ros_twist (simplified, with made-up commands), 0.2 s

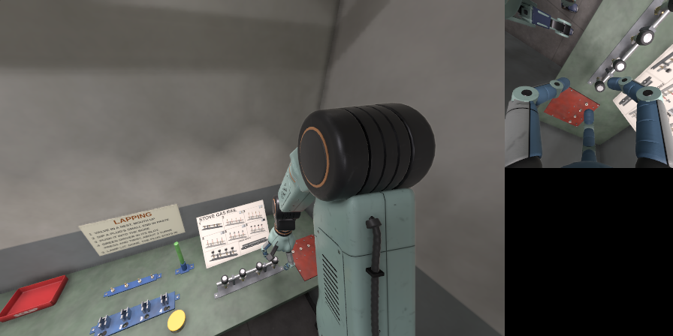R 273 -178 193, 0 0 -100, 98 -22 0, 64, tips 0 -41 146, 35 20 146, -35 20 146. Base. Camera 41 152 800, 67 -56 -49, -64 -77 0

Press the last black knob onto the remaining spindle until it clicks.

finished: true
